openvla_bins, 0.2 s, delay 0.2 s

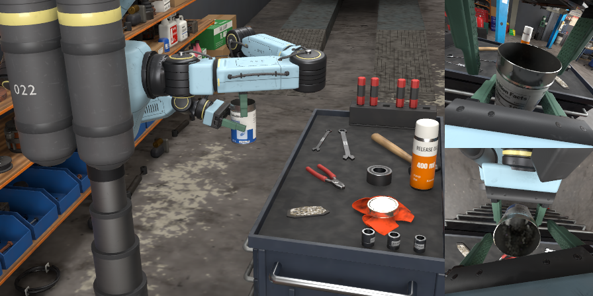R 64 -128 1856, 4 92 38, -1 -38 92, 110. L 72 -78 1871, 93 32 -19, -30 38 -87, 77. Camera 1709, -4 -92 -39

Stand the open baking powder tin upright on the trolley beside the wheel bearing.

128 128 128 128 128 128 162 128 128 128 128 128 128 155
